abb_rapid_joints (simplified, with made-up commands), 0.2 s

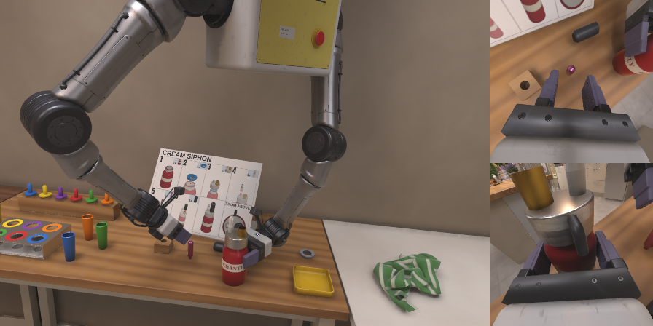R joints -25 -10 -7 46 81 -75 23, -15 79 82, -9 99 -9, 100 9 0, 73. L joints 5 47 -81 90 101 -13 -97, 143 173 100, 0 -70 -71, -100 0 0, 42. Torso joints 732. Base. Camera -625 607 606, 72 -63 -29, -64 -77 7
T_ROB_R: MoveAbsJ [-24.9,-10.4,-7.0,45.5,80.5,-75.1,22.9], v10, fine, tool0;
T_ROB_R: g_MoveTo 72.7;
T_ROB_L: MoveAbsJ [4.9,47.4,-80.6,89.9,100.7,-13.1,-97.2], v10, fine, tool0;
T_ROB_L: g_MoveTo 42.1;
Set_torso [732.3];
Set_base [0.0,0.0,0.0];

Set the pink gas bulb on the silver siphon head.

T_ROB_R: MoveAbsJ [-25.0,-10.4,-7.0,45.6,80.5,-75.1,23.0], v10, fine, tool0;
T_ROB_R: g_MoveTo 60.0;
T_ROB_L: MoveAbsJ [4.8,46.5,-80.6,89.0,100.7,-13.1,-97.4], v30, fine, tool0;
T_ROB_L: g_MoveTo 30.1;
